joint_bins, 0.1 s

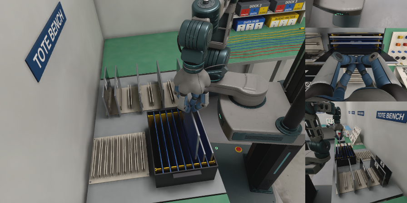R joints 14 -83 -13 116 0 76 11, 316 207 271, 0 0 -100, 52 85 0, 9, tips 0 -14 155, 14 0 156, 0 14 156, -14 0 156. Torso joints 589. Base. Camera 346 710 795, 13 -70 -70, -99 -12 -7

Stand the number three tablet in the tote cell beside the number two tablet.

129 127 130 135 128 118 128 0 128 126 129 130 128 130 128 130 130 126 128 130 128 128 128 128
